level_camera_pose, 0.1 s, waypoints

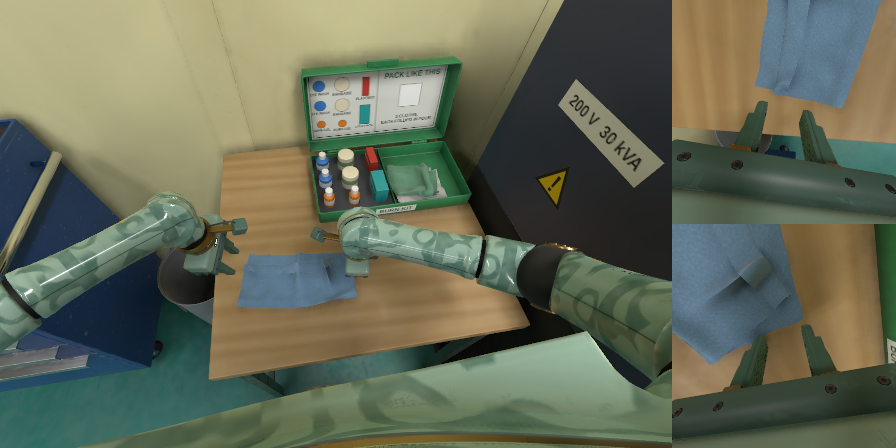R 46 662 338, 1 97 24, 4 -24 97, 40. L -235 612 312, 17 98 14, -4 14 -99, 38. Base. Head -11 56. Camera 687, 0 83 56, 100 0 0
R511665335501597524504476597040 L441653328517598514496514401038 B500500500 E500500

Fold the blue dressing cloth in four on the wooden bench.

R511662334500598522501478598040 B500500501 E505499
